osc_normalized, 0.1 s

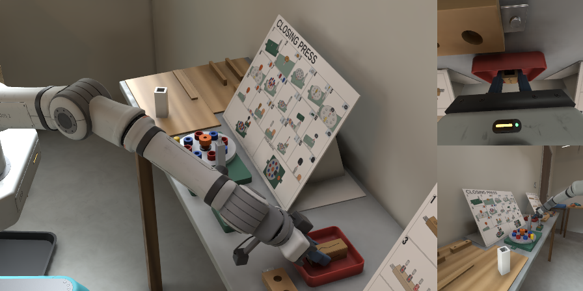R 834 -332 21, 65 26 -71, -38 93 -1, 29. Camera 666 -1383 991, -2 83 -56, 100 1 -2

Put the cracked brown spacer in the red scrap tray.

[0.000, 0.000, 0.000, 0.000, 0.000, 0.000, 0.21]
